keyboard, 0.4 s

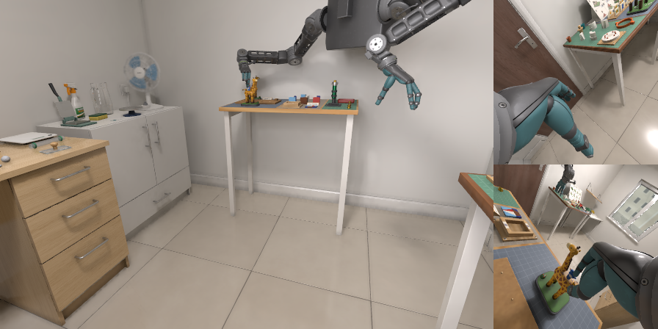R 4 114 1801, 2 99 -15, 13 -15 -98, 11, tips 15 28 124, 15 65 126, 6 43 74, -10 40 66. L 531 146 982, -8 100 0, -72 -6 69, 96, tips 15 12 123, 21 -106 124, 4 -106 125, -13 -107 122. Base. Camera 1063, -1 34 94, 100 3 0

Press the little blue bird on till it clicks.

R> a1 r4 s1 x1 index 1 -1 0
